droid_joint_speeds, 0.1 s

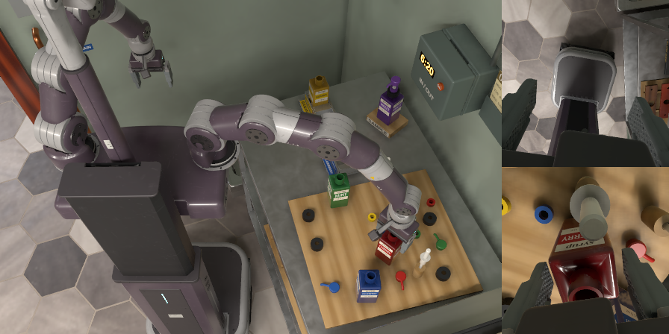R joints 107 64 16 63 0 38 -64, -82 -668 118, 0 0 -100, -68 -73 0, 72. L joints -22 29 20 103 0 28 22, 410 47 244, 0 0 -100, 0 -100 0, 94. Torso joints 847. Base. Camera -732 -400 1511, 54 8 -84, 3 -100 -8

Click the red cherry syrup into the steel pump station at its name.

[0.01, 0.03, -0.01, -0.02, -0.01, 0.03, 0.00, 0.52, 0.00, 0.00, 0.00, 0.00, 0.00, 0.00, 0.00, 0.00, 0.000, 0.000, 0.000, 0.00]
